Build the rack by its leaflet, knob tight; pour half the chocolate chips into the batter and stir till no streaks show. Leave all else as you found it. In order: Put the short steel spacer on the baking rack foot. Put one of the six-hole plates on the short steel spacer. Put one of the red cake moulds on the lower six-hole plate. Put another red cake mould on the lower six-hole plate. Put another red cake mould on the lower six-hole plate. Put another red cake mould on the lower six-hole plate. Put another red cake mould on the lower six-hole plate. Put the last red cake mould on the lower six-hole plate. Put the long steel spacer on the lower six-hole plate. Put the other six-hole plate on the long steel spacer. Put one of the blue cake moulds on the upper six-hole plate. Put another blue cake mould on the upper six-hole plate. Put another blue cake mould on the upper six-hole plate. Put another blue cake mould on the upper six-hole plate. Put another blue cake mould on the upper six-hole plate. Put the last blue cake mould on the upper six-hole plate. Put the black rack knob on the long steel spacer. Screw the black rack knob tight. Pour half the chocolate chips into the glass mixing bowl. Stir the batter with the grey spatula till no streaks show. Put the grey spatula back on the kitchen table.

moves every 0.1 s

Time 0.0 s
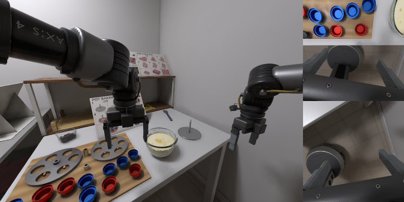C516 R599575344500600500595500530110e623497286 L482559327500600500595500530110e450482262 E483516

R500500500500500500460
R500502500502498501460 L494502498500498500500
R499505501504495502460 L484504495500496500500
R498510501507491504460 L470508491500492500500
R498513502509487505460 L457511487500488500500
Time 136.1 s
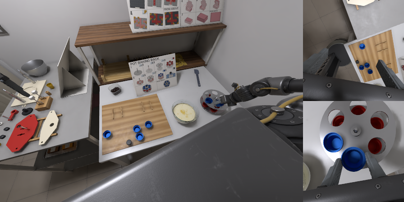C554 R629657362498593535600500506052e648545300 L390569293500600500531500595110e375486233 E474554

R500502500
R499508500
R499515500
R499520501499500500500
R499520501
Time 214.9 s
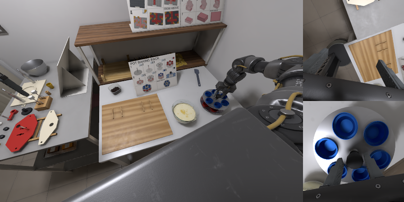C554 R632659379500600500599500484046e633559326 L390568293500600500531500595110e376485232 E474554

R500500500499440500500
R500500500500439500500
R500500499500440500500
R500500500500440500500
R500499500500440500500
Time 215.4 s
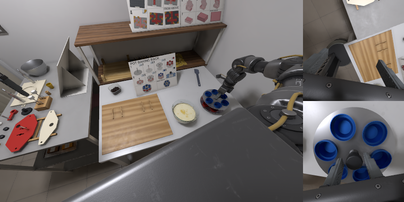C554 R632659379500600500567500574046e633558326 L390568293500600500531500595110e376485232 E474554

R500500500500440500500e500497502
R500500500500439500500
R499500500500440500500
R500499500500440500500
R500500499500440500500
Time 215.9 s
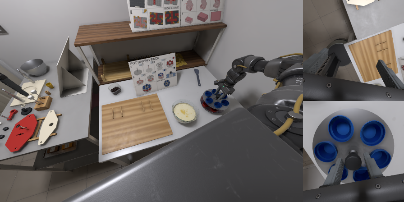C554 R632659379500600500472500596046e633557326 L390568293500600500531500595110e376485232 E474554

R500500500500440500500
R500500500500440500500e499496503
R500499500500440500500
R500499500500440500500
R500500499500441500500
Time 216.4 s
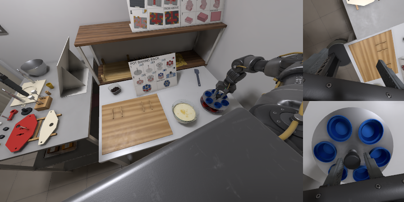C554 R632659379500600500404500528046e632556327 L390568293500600500531500595110e376485232 E474554

R500500500500440500500
R500500500500440500500
R500500500500440500500
R500500500500441500500
R500500500500440500500e499496503
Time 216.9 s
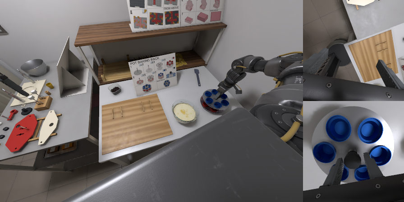C554 R632659379500600500425500434046e632556327 L390568293500600500531500595110e376485232 E474554

R500500500500440500500
R500499500500452500500
R500499500500474500500
hold
hold
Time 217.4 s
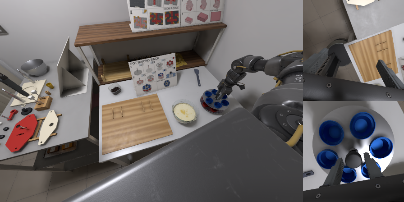C554 R632659379500600500479500402046e632554328 L390568293500600500531500595110e376485232 E474554

hold
R500500499500500500460
R500500499500500500460
R500500500500500500460
R500500500500500500460
R500500500500500500490
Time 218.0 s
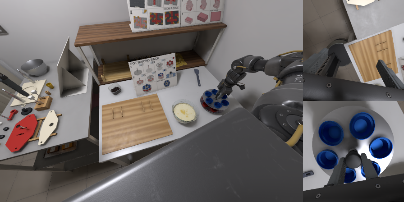C554 R632659379500600500479500402034e632554328 L390568293500600500531500595110e376485232 E474554

R500500500500500500490
R500500500500512500490
R500500500500534500500
R500500500500552500500
R500500500500559500500
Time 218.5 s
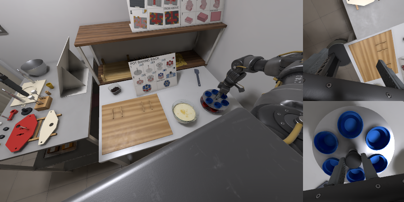C554 R632659379500600500437500422034e632555327 L390568293500600500531500595110e376485232 E474554

R499500499500560500500
R499500499500560500500
R499500499500560500500
R498500499500560500500
R498500499500560500500
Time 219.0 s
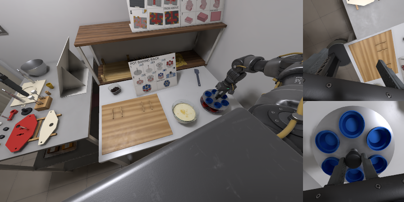C554 R633659379500600500401500512034e632556327 L390568293500600500531500595110e376485232 E474554

R498500499500560500500e500500499
R497500499500560500500
R497500499500560500500
R497500499500560500500
R496500499500559500500
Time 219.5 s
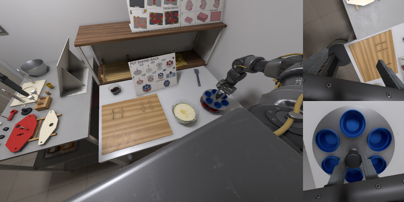C554 R633659379500600500457500590034e632557326 L390568293500600500531500595110e376485232 E474554

R496500499500559500500
R496500500500560501500
R496500500500560501500e499499501
R496500501500560501500
R496500501500560500500
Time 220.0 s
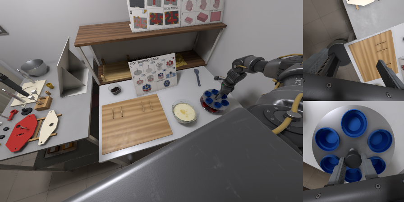C554 R633659379500600500553500585034e632558327 L390568293500600500531500595110e376485232 E474554

R496500501501560500500
R496500502501560500500
R497500502501560500500
R497500502501560500500
R497500502501560500500
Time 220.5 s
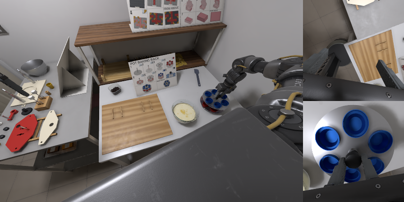C554 R633659378500600499600500500034e633559326 L390568293500600500531500595110e376485232 E474554

R498500503501560499500
R498500503501561499500
R498500503501548499500
R499500502500527499500
R499500502500510500500
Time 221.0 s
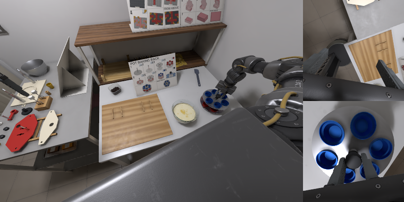C554 R633659379500600499575499434034e633560325 L390568293500600500531500595110e376485232 E474554

hold
hold
R498500501501501500512
hold
hold
